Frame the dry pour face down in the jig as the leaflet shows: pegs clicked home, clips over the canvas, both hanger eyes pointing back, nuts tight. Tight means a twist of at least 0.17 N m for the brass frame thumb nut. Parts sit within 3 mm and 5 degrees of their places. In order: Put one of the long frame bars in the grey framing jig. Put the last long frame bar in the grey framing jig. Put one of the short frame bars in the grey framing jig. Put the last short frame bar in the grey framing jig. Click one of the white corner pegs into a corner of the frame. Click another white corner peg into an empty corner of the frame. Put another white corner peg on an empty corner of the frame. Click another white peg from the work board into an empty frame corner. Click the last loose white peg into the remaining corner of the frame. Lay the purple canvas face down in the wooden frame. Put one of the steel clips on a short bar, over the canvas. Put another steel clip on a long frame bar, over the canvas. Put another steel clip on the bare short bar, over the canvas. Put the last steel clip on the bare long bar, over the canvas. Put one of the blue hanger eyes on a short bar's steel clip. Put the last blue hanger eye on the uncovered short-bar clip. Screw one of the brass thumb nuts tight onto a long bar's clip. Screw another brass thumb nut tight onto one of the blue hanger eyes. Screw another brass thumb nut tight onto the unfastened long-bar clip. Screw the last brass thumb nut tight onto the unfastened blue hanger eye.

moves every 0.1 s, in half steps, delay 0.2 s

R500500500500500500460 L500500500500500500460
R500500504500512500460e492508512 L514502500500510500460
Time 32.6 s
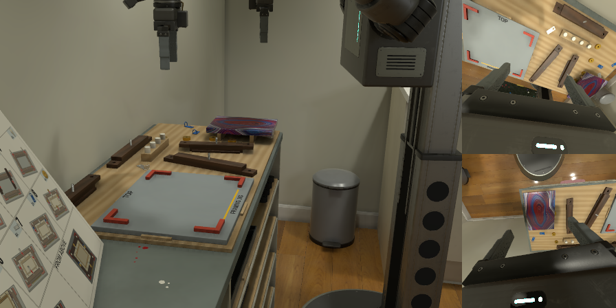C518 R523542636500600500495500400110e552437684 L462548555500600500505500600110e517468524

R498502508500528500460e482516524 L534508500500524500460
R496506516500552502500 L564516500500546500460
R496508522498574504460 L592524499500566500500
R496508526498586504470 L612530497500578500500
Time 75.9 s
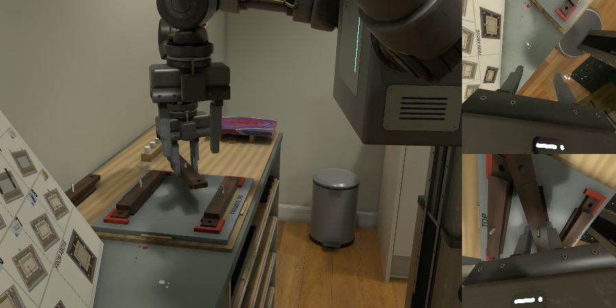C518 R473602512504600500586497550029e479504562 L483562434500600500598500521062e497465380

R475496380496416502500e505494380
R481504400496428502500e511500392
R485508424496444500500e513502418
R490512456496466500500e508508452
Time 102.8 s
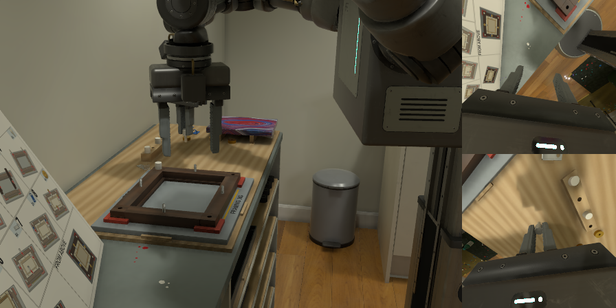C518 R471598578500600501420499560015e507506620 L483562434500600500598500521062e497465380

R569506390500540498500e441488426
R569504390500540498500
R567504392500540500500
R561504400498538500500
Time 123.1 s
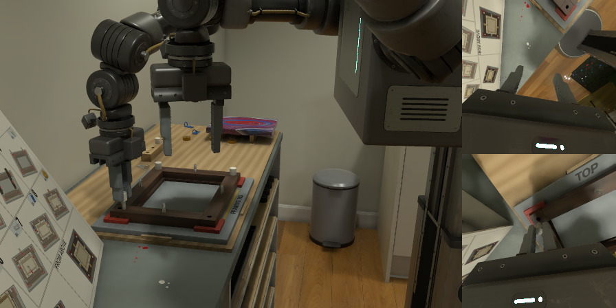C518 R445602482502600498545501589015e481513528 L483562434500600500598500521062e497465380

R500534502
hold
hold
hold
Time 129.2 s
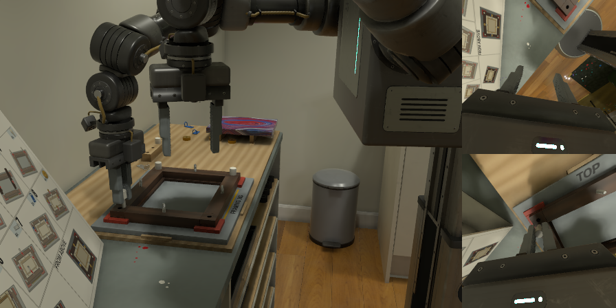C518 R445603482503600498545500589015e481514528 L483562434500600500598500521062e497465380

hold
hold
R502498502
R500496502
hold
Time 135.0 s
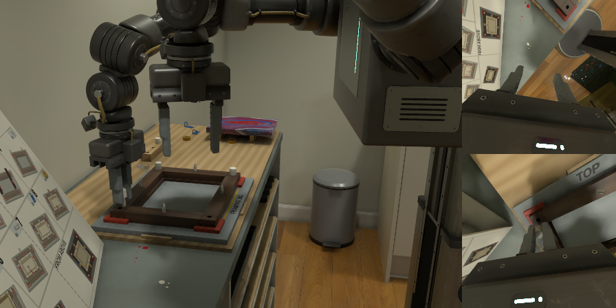C518 R445603482503600498545500589015e481514528 L483562434500600500598500521062e497465380

R500482500
R500482500
R500484500
hold
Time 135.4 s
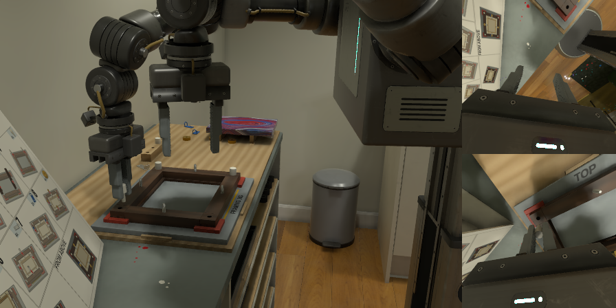C518 R445600482503600498545500589015e481513528 L483562434500600500598500521062e497465380

R500496502
hold
hold
hold
R500504500
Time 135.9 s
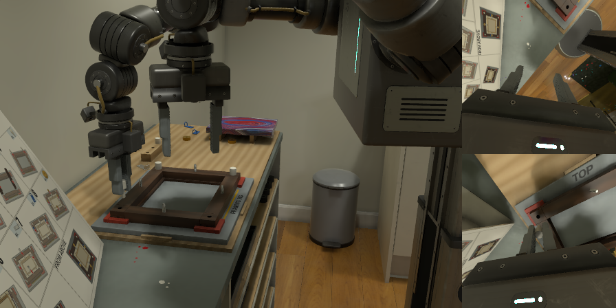C518 R445598482503600498545500589015e481511529 L483562434500600500598500521062e497465380

R500510500
R500516500
R500518500
R500520500
R502520500
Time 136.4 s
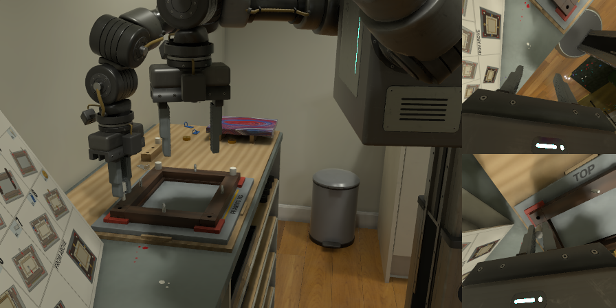C518 R445600482503600498545500589015e481512528 L483562434500600500598500521062e497465380

R502522500
R500520500
R500518500
R500522500
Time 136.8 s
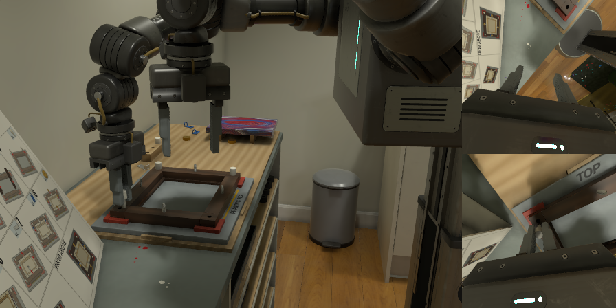C518 R445605482503600498545500589015e481516528 L483562434500600500598500521062e497465380

R500524500
hold
hold
hold
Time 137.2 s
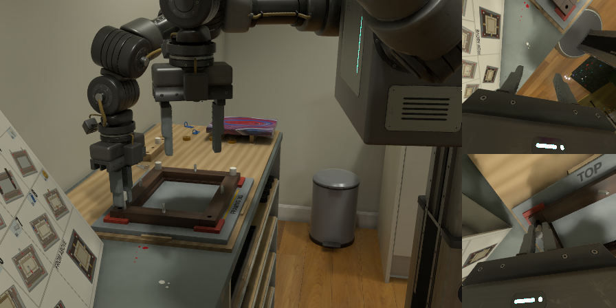C518 R445605482502600498545501589015e481516528 L483562434500600500598500521062e497465380

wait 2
R500516500
R500510500
R500502500
R500494500
R500492500
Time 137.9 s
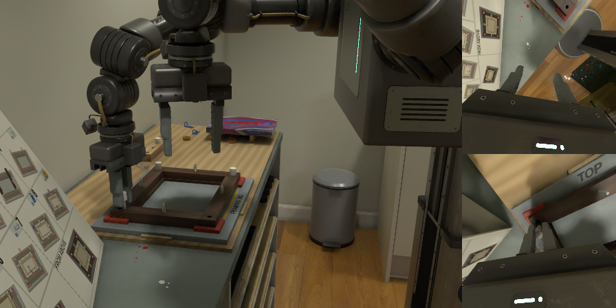C518 R445605482503600498545500589015e481516528 L483562434500600500598500521062e497465380

hold
hold
hold
hold
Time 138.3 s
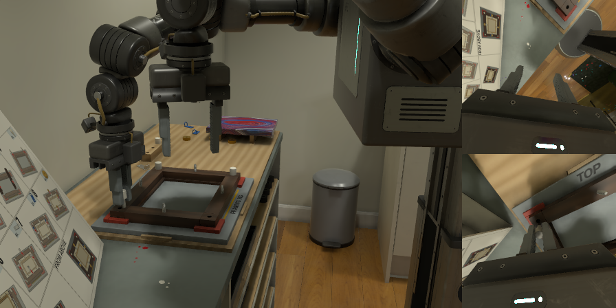C518 R445604482503600498545500589015e481515528 L483562434500600500598500521062e497465380

hold
hold
hold
R502498500
R500496500
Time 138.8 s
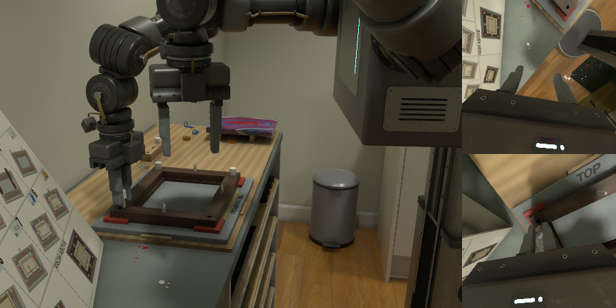C518 R445604482503600498545500589015e481515528 L483562434500600500598500521062e497465380

R500496500
hold
hold
hold
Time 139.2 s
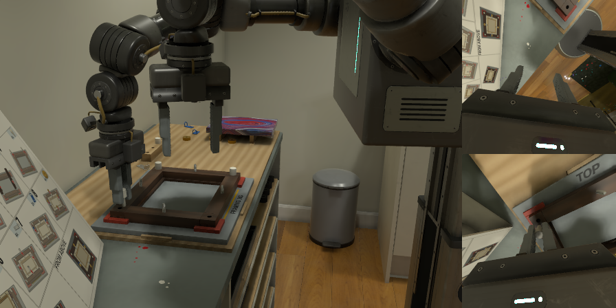C518 R445603482503600498545500589015e481515528 L483562434500600500598500521062e497465380

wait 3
R500496500
R500492500
R500486500
R502482500e500480502
R502480502
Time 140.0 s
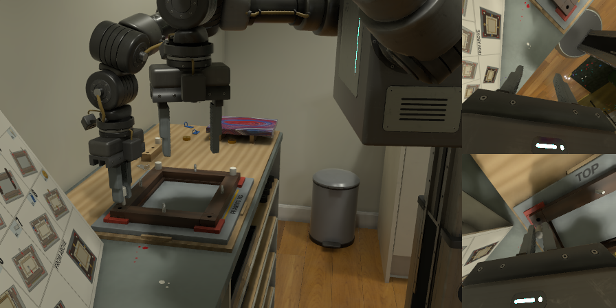C518 R445602482503600498545500589015e481514528 L483562434500600500598500521062e497465380

R500484502
R500490500
R500496500
hold
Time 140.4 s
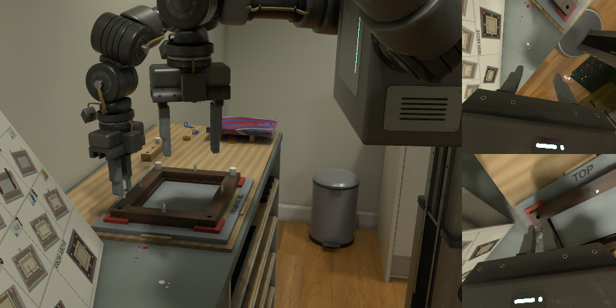C518 R445599482503600498545500589015e481510529 L483562434500600500598500521062e497465380

hold
R500504500
R500510500
R500516500
R500518500
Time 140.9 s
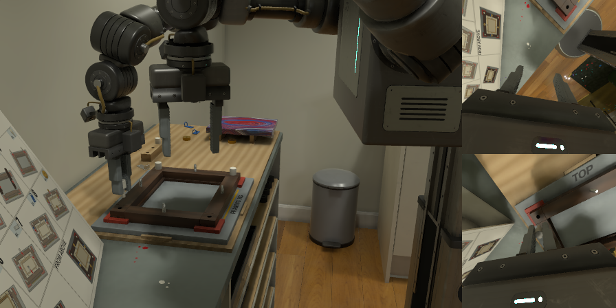C518 R445599482503600498545500589015e481511528 L483562434500600500598500521062e497465380

R500520500
R500520500
R502522500
R502520500
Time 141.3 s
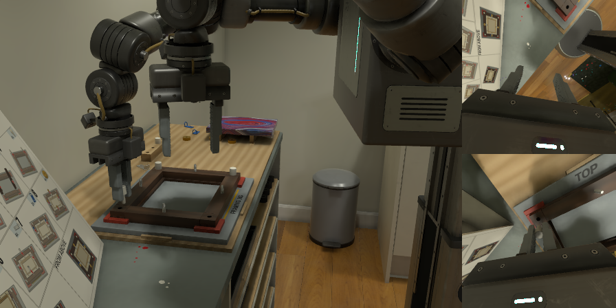C518 R445602482503600498545500589015e481513528 L483562434500600500598500521062e497465380

R500518500
R500522500
hold
hold
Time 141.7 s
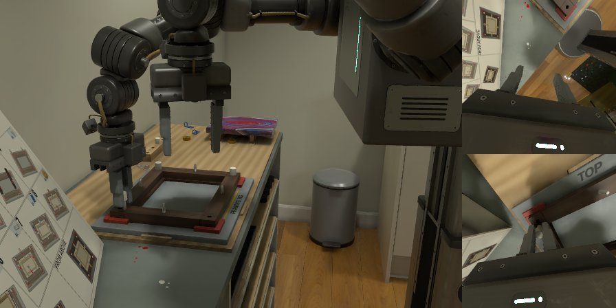C518 R445605482502600498545501589015e481515527 L483562434500600500598500521062e497465380

hold
hold
hold
hold
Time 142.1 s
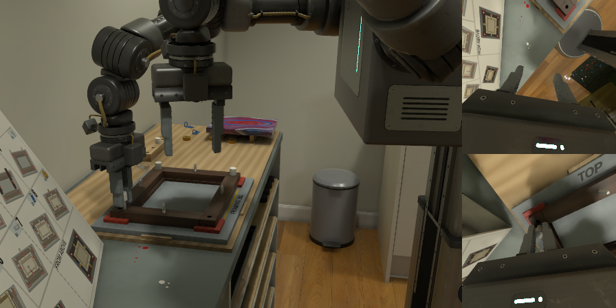C518 R445605482502600498545501589015e481515527 L483562434500600500598500521062e497465380

R500516500
R500510500
R500500500
R500494500
R500492500
hold
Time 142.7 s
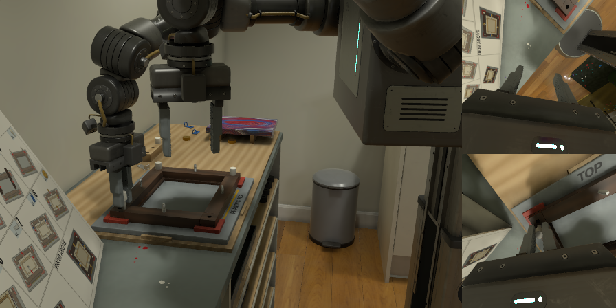C518 R445605482503600498545500589015e481515528 L482562434500600500598500521062e497465380

hold
hold
hold
hold
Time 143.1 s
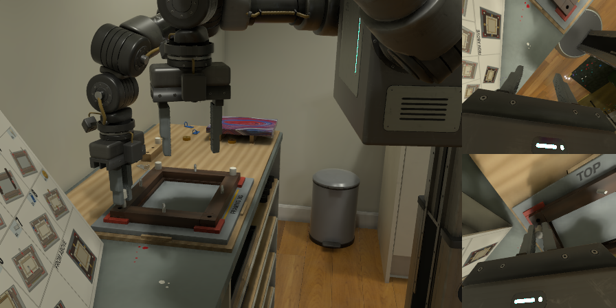C518 R445604482503600498545500589015e481514528 L483562434500600500598500521062e497465380

hold
hold
R500498500
R500496500
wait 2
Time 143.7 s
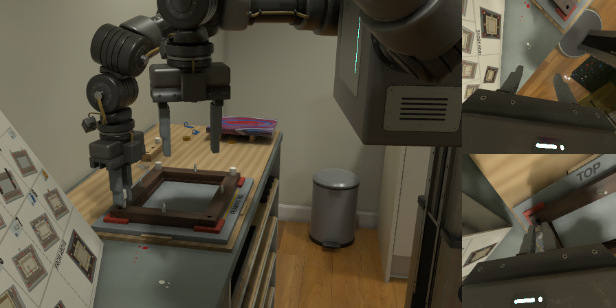C518 R445604482503600498545500589015e481514528 L483562434500600500598500521062e497465380

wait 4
R500502502
R500504502
R500506500
R500508500500500500512
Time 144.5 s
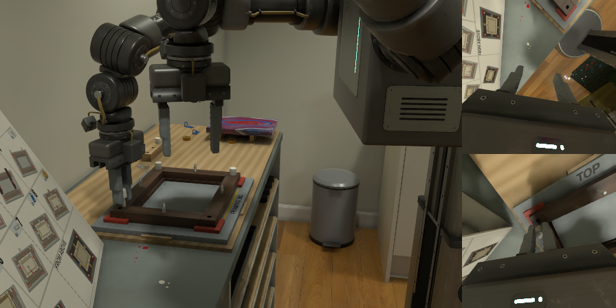C518 R445604482503600498545500589015e481514528 L483562434500600500598500521062e497465380

hold
hold
hold
hold
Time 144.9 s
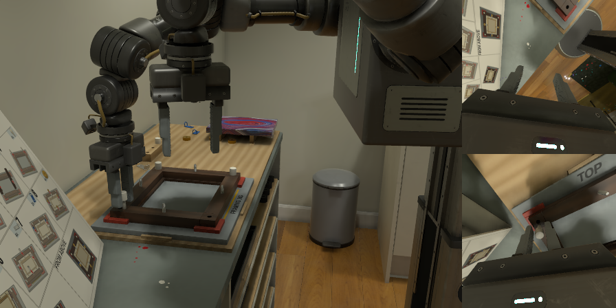C518 R445605482503600498545500589027e481515528 L483562434500600500598500521062e497465380

hold
hold
hold
hold
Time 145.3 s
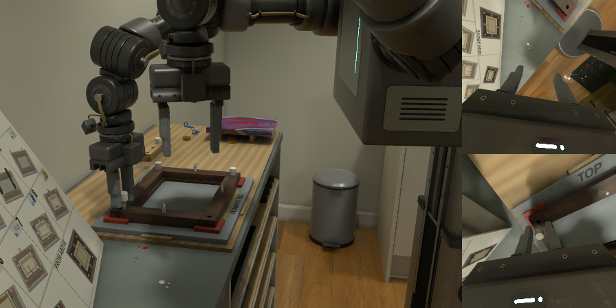C518 R445605482503600498545500589027e481515528 L483562434500600500598500521062e497465380

hold
R502490500
R502480506500496500504
R502476538500484500500
R501482576500468500500
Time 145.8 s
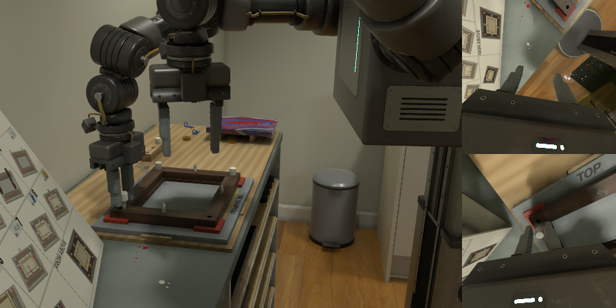C518 R445603482503600498545500589027e481514528 L483562434500600500598500521062e497465380

R501490608498454502500
R505498624498446502500
R505502632500442500500
R505502630500442500500e509468610
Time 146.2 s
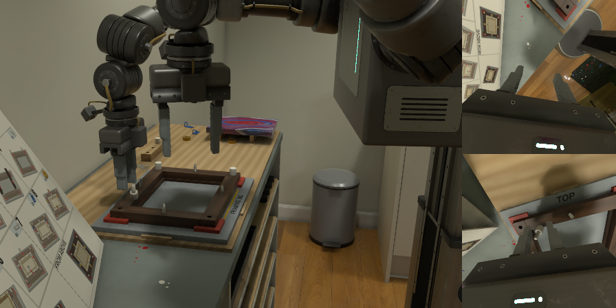C518 R445600498502600499522501598031e479509542 L483562434500600500598500521062e497465380

R505500626500444500500
R505500626500444502500
R503502628500444502500
R503502632500442500500
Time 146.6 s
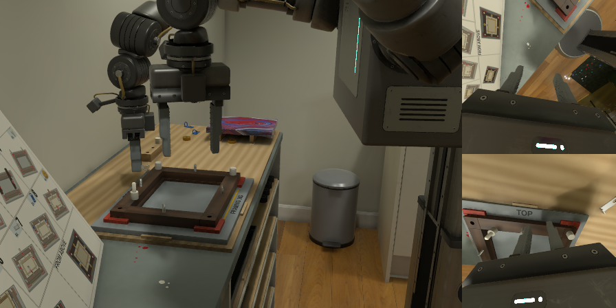C518 R446601525502600499481501598031e480503565 L483562434500600500598500521062e497465380

R503500630500442500500e531494590
R505502628500442500500e537506596
R505502628500442502500e539512590
R505502626500444502500e541512582
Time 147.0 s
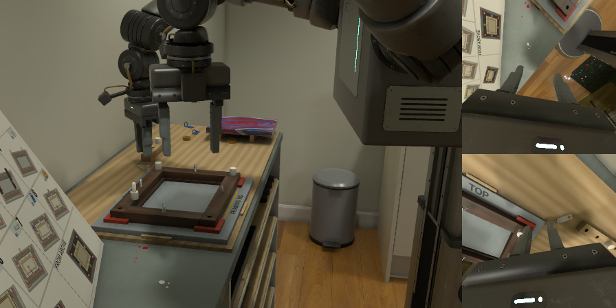C518 R446601552501600499443501582031e485500585 L483562434500600500598500521062e497465380

R503502630500442500500e543518578
R503502628500442500500e543518570
R503502622502444500500e540516558
R503500612502450502500e536512548
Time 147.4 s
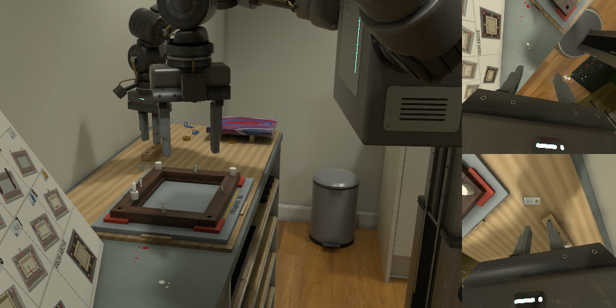C518 R447602581501600499413501549031e495504606 L483562434500600500598500521062e497465380

R503500582502462502500
R504500554500474500500
R500500524
hold
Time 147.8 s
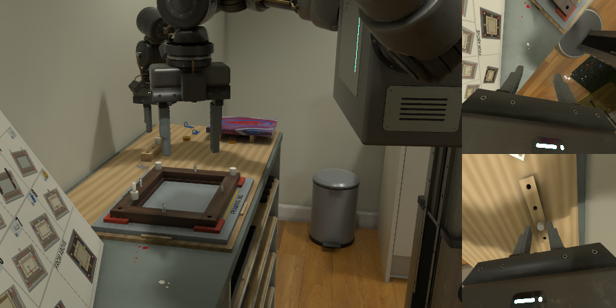C518 R447602598500600500403500524031e500505613 L483562434500600500598500521062e497465380

R500500500
hold
hold
R502516500
R502532498
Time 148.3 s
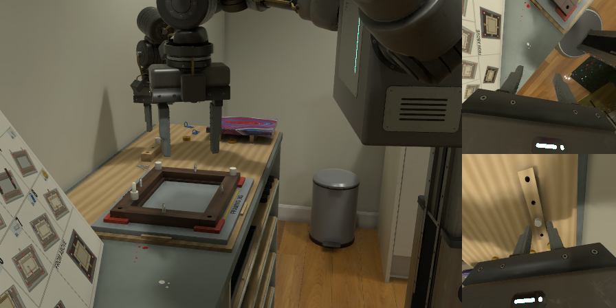C518 R447602600500600500402500521031e501505614 L483562434500600500598500521062e497465380

R502538498
R500534498
R502522500
hold
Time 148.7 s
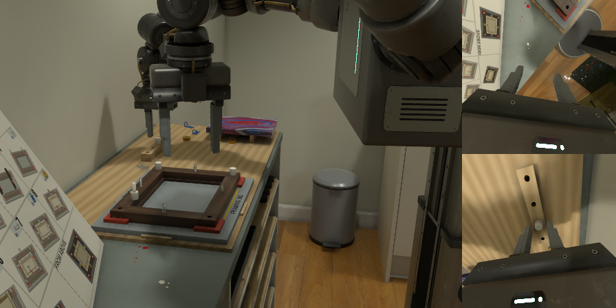C518 R448608600500600500402500521031e500510613 L483562434500600500598500521062e497465380

hold
R500498498500498502470
hold
R500500500500500500500
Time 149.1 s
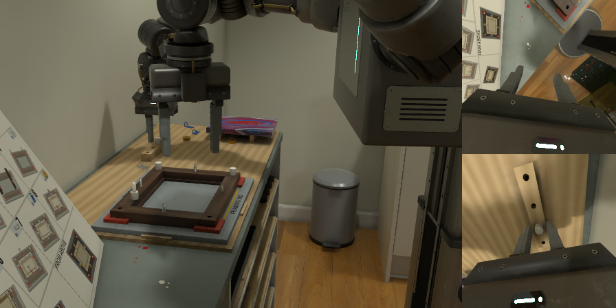C518 R448610600500600500402500521031e500510613 L483562434500600500598500521062e497465380

hold
hold
R500500500
hold
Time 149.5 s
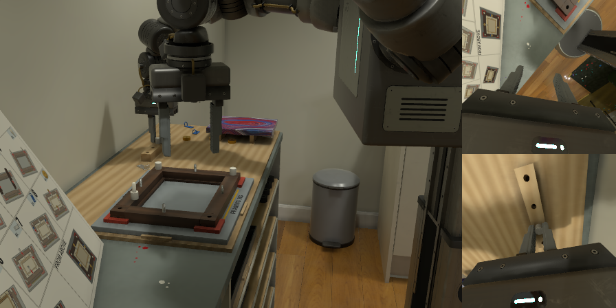C518 R448610600500600500402500521015e500510613 L483562434500600500598500521062e497465380

hold
R500482500
R502462496
R506446482500504500500
R514444462500510500500
R520456432500516500500
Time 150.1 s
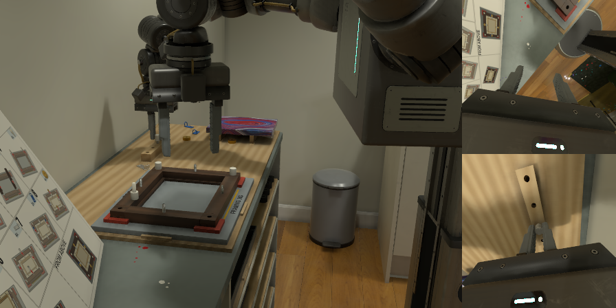C518 R448605600500600500402500521015e501506614 L482562434500600500598500521062e497465380

R527472408500520500500
R533490392500524498500
R537498382500528498500
R539504378500530498500e468502462
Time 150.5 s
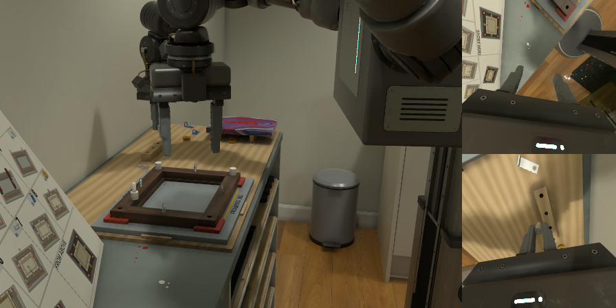C518 R453597585499600500405499532015e500503613 L483562434500600500598500521062e497465380

R539504376500530500500e462500450
R539502378500528500500
R539502376498528500500
R539502378498530500500
